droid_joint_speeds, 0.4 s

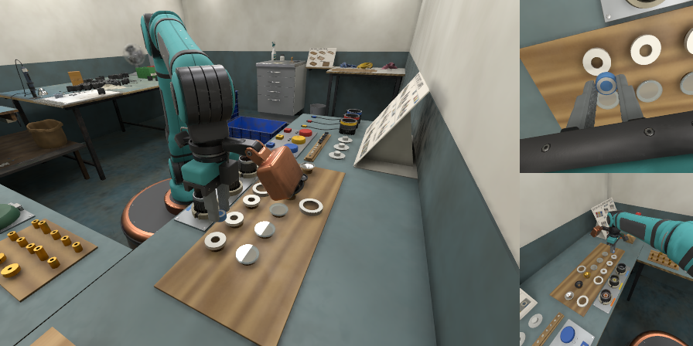R joints 58 13 90 0 76 -40, 445 -619 91, 1 0 -100, 32 95 0, 25. Camera 586 -986 391, -13 86 -49, 99 14 -2

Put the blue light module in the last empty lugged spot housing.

[0.02, -0.34, 0.43, 0.00, -0.08, -0.02, 0.86]
